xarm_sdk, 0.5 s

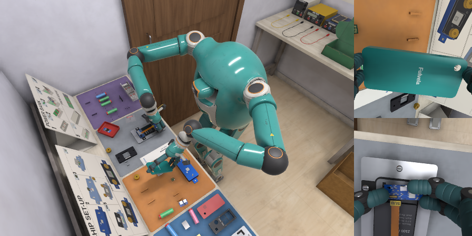R 393 -56 23, -17 -1 -99, -21 98 2, 27, tips 0 -36 133, 12 2 129, -12 14 133. L 516 217 130, 61 -4 -79, 79 8 61, 120, tips 0 70 145, 12 -66 147, -12 -68 147. Base. Camera 691 628 1008, -33 -54 -78, -85 53 0
right.set_servo_cartesian([393.1, -56.0, 23.0, 178.8, -9.5, -167.9])
right.set_gripper_position(185)
right.move_thumb(0.0, -36.2, 132.9)
right.move_index(11.5, 2.3, 129.4)
right.move_middle(-11.5, 14.4, 132.8)
left.set_servo_cartesian([516.1, 216.6, 129.6, 142.2, 4.7, 92.5])
left.set_gripper_position(806)
left.move_thumb(0.0, 69.8, 145.0)
left.move_index(11.5, -65.9, 147.3)
left.move_middle(-11.5, -67.9, 147.1)
base.move(0.0, 0.0, 0.0)

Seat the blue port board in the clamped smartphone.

right.set_servo_cartesian([394.5, -63.0, 22.0, 181.4, -1.8, -173.4])
right.set_gripper_position(84)
right.move_thumb(0.0, -31.5, 131.8)
right.move_index(11.5, 2.1, 129.4)
right.move_middle(-11.5, 7.6, 129.5)
left.set_servo_cartesian([516.1, 216.4, 129.4, 142.3, 4.7, 92.5])
left.set_gripper_position(704)
left.move_thumb(0.0, 57.6, 147.6)
left.move_index(11.5, -56.2, 149.3)
left.move_middle(-11.5, -59.9, 149.1)
base.move(0.0, 0.2, 0.0)
